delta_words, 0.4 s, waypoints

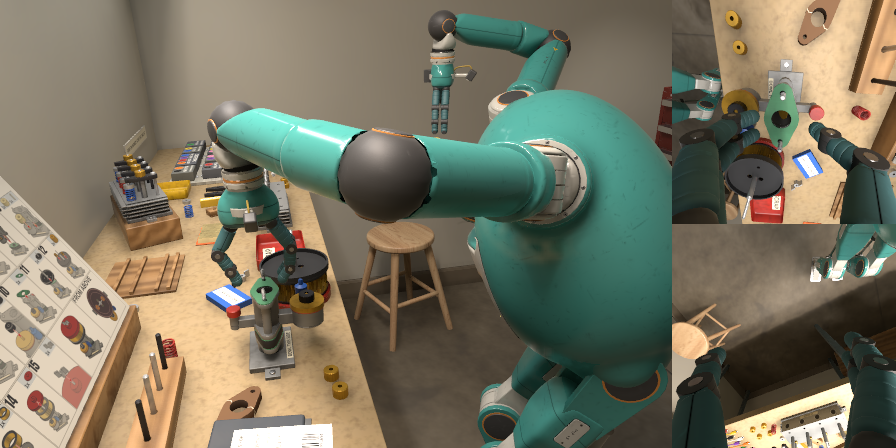R 257 293 1403, 0 100 0, -26 0 -96, 126, tips 0 -75 146, 12 74 147, -12 74 147. L -144 379 758, 3 100 2, -99 3 -15, 54, tips 0 36 145, 12 -35 146, -12 -35 147. Base. Camera 1374, -2 37 93, 100 6 0

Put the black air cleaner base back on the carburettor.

R right 0 L up 4 away 2 cw 1 open 3t500505500i500495500m500495500 B500500500
